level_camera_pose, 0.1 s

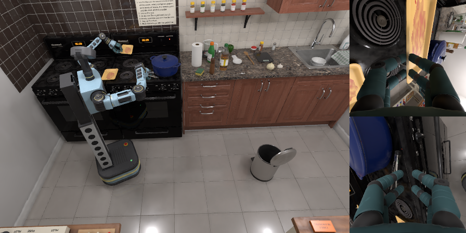R -290 1003 1579, 17 79 60, -20 62 -76, 16, tips 18 -16 131, 19 16 131, -19 16 131, -19 -16 131. L -597 910 1931, 69 72 5, 72 -69 5, 0, tips 19 7 130, 19 -7 129, -19 -7 129, -19 8 130. Base. Camera 2035, -3 70 71, 100 4 0
R427751645517579560480562424016t500500500i500500500m500500500r500500500 L351727733569572505572431505000t500500500i500500500m500500500r500500500 B500500500

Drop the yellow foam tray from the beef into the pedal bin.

R428751645m500501501r500500501 Lt500482490i500526484m500525485r500473483 B453519526
